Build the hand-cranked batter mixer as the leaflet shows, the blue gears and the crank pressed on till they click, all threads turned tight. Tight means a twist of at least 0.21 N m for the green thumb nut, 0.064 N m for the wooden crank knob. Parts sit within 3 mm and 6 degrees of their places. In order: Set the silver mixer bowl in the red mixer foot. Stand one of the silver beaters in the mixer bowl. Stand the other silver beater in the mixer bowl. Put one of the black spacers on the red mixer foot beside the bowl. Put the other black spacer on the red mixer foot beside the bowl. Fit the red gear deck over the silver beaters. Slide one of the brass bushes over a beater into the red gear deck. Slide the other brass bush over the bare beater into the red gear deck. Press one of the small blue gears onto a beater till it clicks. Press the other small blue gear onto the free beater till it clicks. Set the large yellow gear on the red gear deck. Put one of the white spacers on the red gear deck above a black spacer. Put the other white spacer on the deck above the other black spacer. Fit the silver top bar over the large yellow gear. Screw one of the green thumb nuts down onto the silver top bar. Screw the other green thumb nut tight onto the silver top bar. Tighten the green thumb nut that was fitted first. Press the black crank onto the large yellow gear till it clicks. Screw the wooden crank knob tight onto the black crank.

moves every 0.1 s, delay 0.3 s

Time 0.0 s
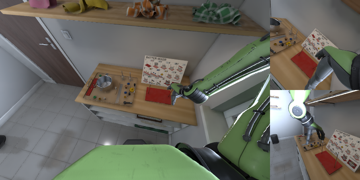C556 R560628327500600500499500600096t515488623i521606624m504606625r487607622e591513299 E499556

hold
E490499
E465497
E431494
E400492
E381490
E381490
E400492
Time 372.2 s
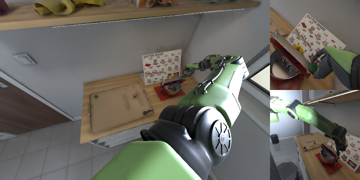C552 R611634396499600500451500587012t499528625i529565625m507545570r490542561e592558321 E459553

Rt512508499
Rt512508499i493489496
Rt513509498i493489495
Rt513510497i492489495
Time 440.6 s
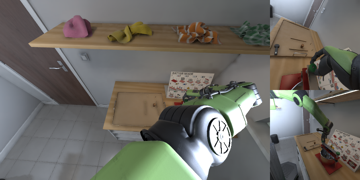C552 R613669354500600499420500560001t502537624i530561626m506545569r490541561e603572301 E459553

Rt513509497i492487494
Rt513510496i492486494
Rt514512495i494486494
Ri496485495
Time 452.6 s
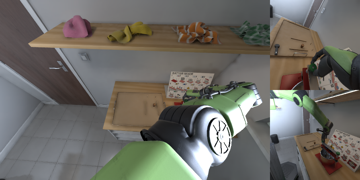C552 R613669353500600499420500560006t505533625i527563626m506545569r490541561e603572301 E459553

Rt510516495
hold
Rt502498500i499502500
Rt501495499i500504500
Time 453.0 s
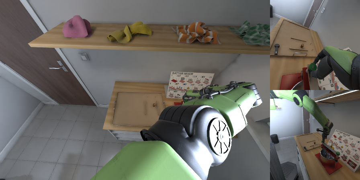C553 R613669353500600499420500560011t514528625i517565625m506545569r490541561e602572300 E459553

Rt499496499
Rt492498499i506501499
Rt486503500i513497500
Rt483507500i515494500
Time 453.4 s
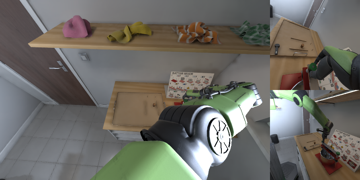C552 R613669353500600499420500560016t517525624i515568625m506545569r490541561e602572301 E459553

Rt489509500i511492500
Rt498510500i502490499
Rt508513499i495486497
Rt512514498i491484495
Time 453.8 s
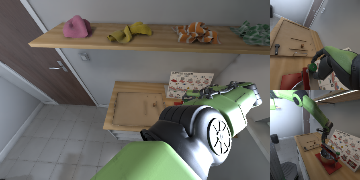C552 R613669353500600499420500560012t501528624i529565625m506545569r490541561e602572301 E459553

Rt512508499i492487495
Rt512508499
Rt513508498i493488495
Rt513510497i493487494
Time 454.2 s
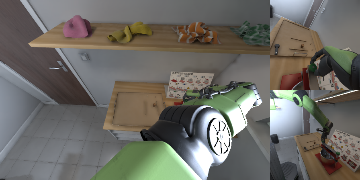C552 R613669353500600499420500560002t502535624i530560625m506545569r490541561e603572301 E459553

Rt513511496i492487494
Rt513512495i493486494
Rt513514495i494485494
Rt511515495i496485495
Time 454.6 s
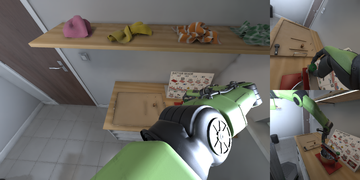C552 R613669353500600499420500560007t505532624i526563625m506545569r490541561e602572300 E459553

Rt509516495
Rt503499500i498501500
Rt502495500i499504500
Rt501495500i499505500
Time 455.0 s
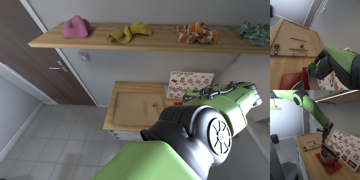C553 R613669353500600499420500560010t514529624i516564625m506545569r490541561e602572300 E459553

Rt497497500i504503500
Rt489501500i511499500
Rt483505500i515494500
Rt485508500i513492500
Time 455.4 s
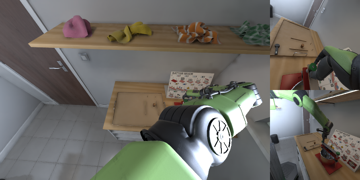C552 R613669353500600499420500560017t516524624i515569625m506545569r490541561e602572301 E459553

Rt494510500i505491499
Rt505513499i497488497
Rt512515498i492484495
Rt513509499i492486496
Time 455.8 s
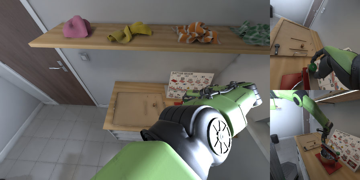C552 R613669353500600499420500560010t498529625i531564625m506545569r490541561e602572301 E459553

Rt512507499i493487496
Rt512507498i493488495
Rt512508497i493487494
Rt512509496i492487494
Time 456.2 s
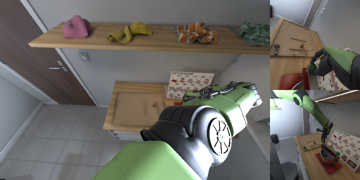C553 R613669353500600499420500560002t502536624i529561626m506545569r490541561e602572300 E459553

Rt513511496i493487494
Rt513512496i494486495
Rt512514496i495486495
Rt511515495
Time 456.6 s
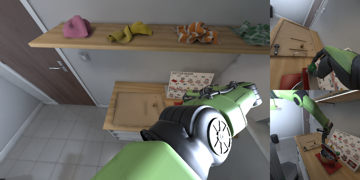C553 R613669353500600499420500560007t506532624i523563625m506545569r490541561e602572300 E459553

Rt505499500i497500500
Rt503497499i499503500
Rt502495500i499505500
Rt499496500i501503500
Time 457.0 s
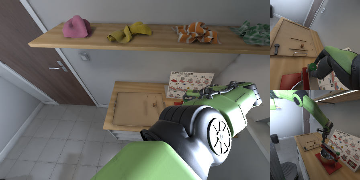C553 R613669353500600499420500560011t514529624i515565625m506545569r490541561e602572300 E459553

Rt492499500i508501500
Rt485504500i514496500
Rt484508500i515493500
Rt490509500i509492499
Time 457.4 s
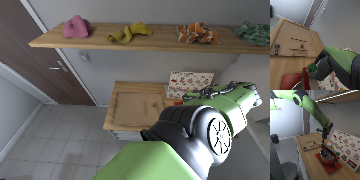C552 R613669353500600499420500560018t515524624i515569625m506545569r490541561e603572301 E459553

Rt501511499i501489498
Rt509514498i493485496
Rt512514498i491483495
Rt512507500i492487496
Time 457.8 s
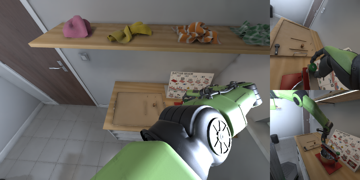C552 R613669353500600499420500560007t498532624i532563625m506545569r490541561e602572301 E459553

Rt512507499
Rt513508498i493487495
Rt513509497i493487494
Rt513510496i492487494
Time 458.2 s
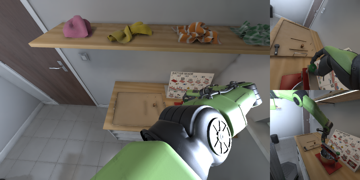C552 R613669354500600499420500560002t503535624i529561626m506545569r490541561e603572301 E459553

Rt513511496i492486494
Rt513513495
Rt512514495i497485495
hold
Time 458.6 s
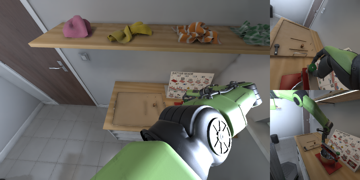C553 R613669354500600499420500560008t507531624i523564625m506545569r490541561e602572300 E459553

Rt505498500i498502500
Rt504495500i498505500
Rt502495500
Rt495497500i504502500
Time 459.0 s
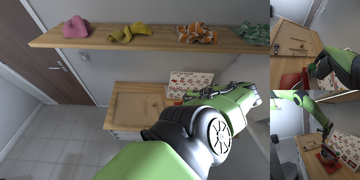C553 R613669353500600499420500560011t513529624i516565625m506545569r490541561e602572300 E459553

Rt487502500i511498500
Rt484506500i516494500
Rt487509500i512492500
Rt496510500i504490499
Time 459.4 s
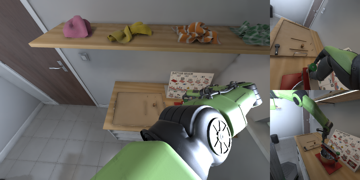C552 R613669354500600499420500560018t513524624i517569625m506545569r490541561e603572301 E459553

Rt506513499i496487497
Rt512515498i492483495
Rt513508499i492486496
Ri492487495
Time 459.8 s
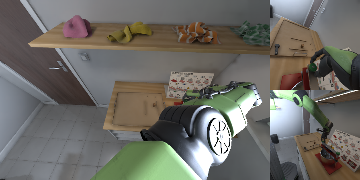C552 R613669353500600499420500560005t499534624i532562625m506545569r490541561e602572301 E459553

Rt512507498
Rt512508497i492487494
Rt513509496i492487494
Rt514511496i493486494
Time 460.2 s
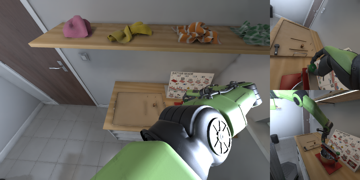C553 R613669354500600499420500560003t503535624i528562626m506545569r490541561e602572300 E459553

Ri494486495
Rt512514496
Rt511515495
Rt506498500i498501500
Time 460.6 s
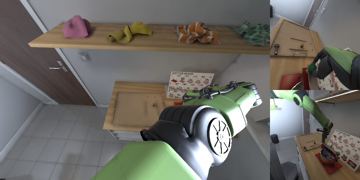C553 R613669353500600499420500560009t508531624i521565625m506545569r490541561e602572300 E459553

Rt505495500i499503500
Rt504495500i499504500
Rt498497500i502503500
Rt490500500i509500500
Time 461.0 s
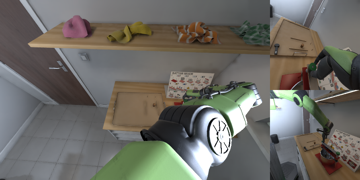C553 R613669353500600499420500560012t514528624i515566625m506545569r490541561e602572300 E459553

Rt484505500i515495500
Rt484508500i514492500
Rt492509500i507491499
Rt502511499i498489497
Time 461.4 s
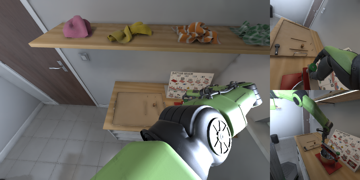C552 R613669353500600499420500560017t510524624i521569625m506545569r490541561e602572301 E459553

Rt510514498i492485495
Rt511514498i491484495
Rt512507499i493487496
Rt512507499i493487496
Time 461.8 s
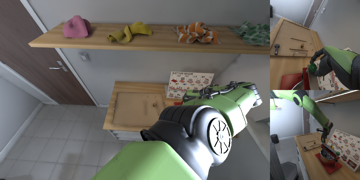C552 R613669353500600499420500560002t501535624i531561625m506545569r490541561e603572301 E459553

Rt513508498i493487495
Rt513509497i492486494
Rt513511496i493486494
Rt513513495i494485494
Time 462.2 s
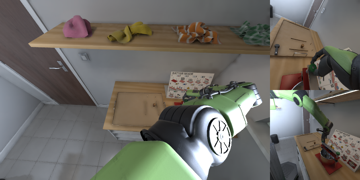C552 R613669353500600499420500560004t504534624i528563626m506545569r490541561e603572301 E459553

Rt512515495i495485495
hold
hold
Rt502498499i498502499
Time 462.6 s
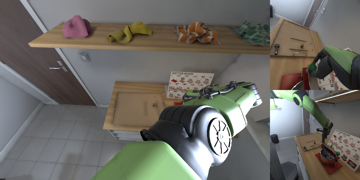C553 R613669353500600499420500560011t511529624i520565625m506545569r490541561e602572300 E459553

Rt502495499i499504499
Rt499496499
Rt493498500i506501500
Rt486503500i513497500
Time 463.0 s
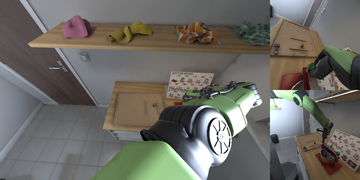C553 R613669353500600499420500560014t515527624i515567625m506545569r490541561e602572300 E459553

Rt484507500i516493500
Rt489509500i511492500
Rt498510500i502490499
Rt507513499i494487497
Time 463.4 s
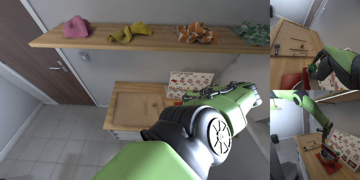C552 R613669353500600499420500560016t506525624i524568625m506545569r490541561e602572301 E459553

Rt512514498i491484495
Rt512508499i492487496
Rt512508499i493488496
Rt513508498i493488495
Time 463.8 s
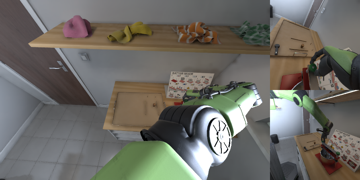C552 R613669353500600499420500560002t501536624i530560625m506545569r490541561e603572301 E459553

Ri493487494
Rt513511496i492487494
Rt513512495i493486494
Rt513514495i494485495
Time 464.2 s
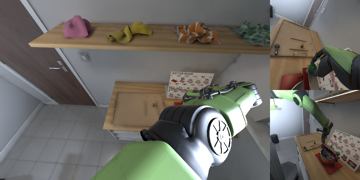C552 R613669353500600499420500560006t504533624i527562626m506545569r490541561e603572301 E459553

Ri496485495
Rt509516495
Rt503499500i498501500
Rt501496500i499504500
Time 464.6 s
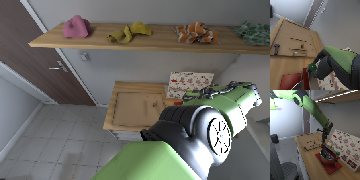C553 R613669353500600499420500560011t512529624i518565625m506545569r490541561e602572300 E459553

Rt501495500i500504500
Rt496497500i504503500
Rt489501500i511499500
Rt484506500i515495500
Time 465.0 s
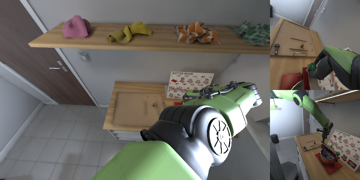C552 R613669353500600499420500560015t516526624i515567625m506545569r490541561e602572301 E459553

Rt485508499i513492499
Rt494509499i505491499
Rt504512499i497488498
Rt511515499i492485496
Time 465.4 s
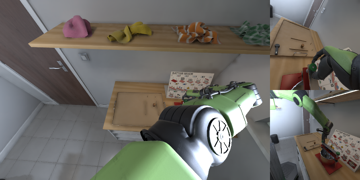C552 R613669353500600499420500560013t503527625i528566625m506545569r490541561e602572301 E459553

Rt513509500
Rt512508499i493488496
Rt513508498i493488495
Ri492487494
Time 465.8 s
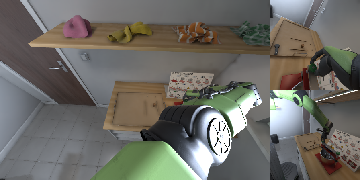C552 R613669353500600499420500560001t501536624i530560625m506545569r490541561e603572301 E459553

Rt513509496i492487494
Rt513511496i493486494
Rt513512495i494486494
Rt512514495i496485495
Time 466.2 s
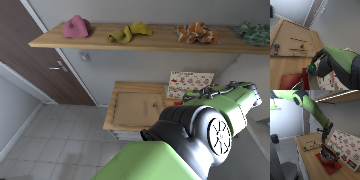C553 R613669354500600499420500560006t505533624i526563625m506545569r490541561e602572301 E459553

Ri497485495
Rt504499500i497501500
Rt503497500i499503500
Rt502495500i499505500
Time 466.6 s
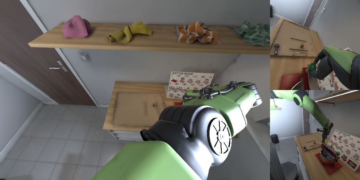C553 R613669353500600499420500560010t513529624i517565625m506545569r490541561e602572300 E459553

Rt499496500i501503500
Rt492499500i508501500
Rt485504500i514496500
Rt484508500i515492500
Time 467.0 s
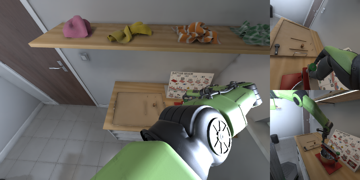C552 R613669353500600499420500560017t516525624i515569625m506545569r490541561e602572301 E459553

Rt490509500i509491500
Rt500511499i500490498
Rt509514499i493485496
Rt512514498i491483495
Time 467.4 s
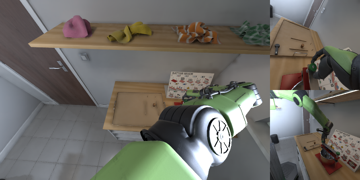C552 R613669353500600499420500560011t500529624i530565625m506545569r490541561e602572301 E459553

Rt512507499i492487496
Rt512507499
Rt513507498i493487494
Rt513509497i493487494
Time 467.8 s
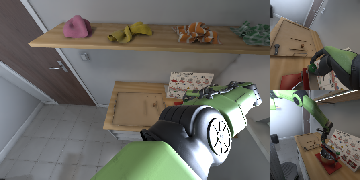C552 R613669354500600499420500560001t502536624i530561626m506545569r490541561e603572301 E459553

Rt513510496i492487494
Rt513512495
Rt513513495i495485494
Ri497485495
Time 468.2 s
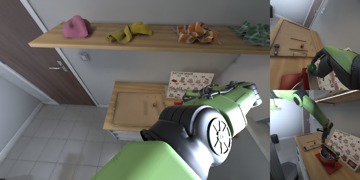C553 R613669354500600499420500560006t506532624i525563625m506545569r490541561e602572300 E459553

Rt510515495
Rt504498500i498501500
Rt503495500i499505500
Rt502495500
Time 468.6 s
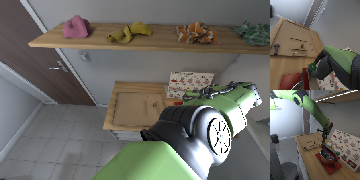C553 R613669353500600499420500560011t513529624i516565625m506545569r490541561e602572300 E459553

Rt495497500i505502500
Rt488502500i512498500
Rt484506500i516494500
Rt487509500i512492500
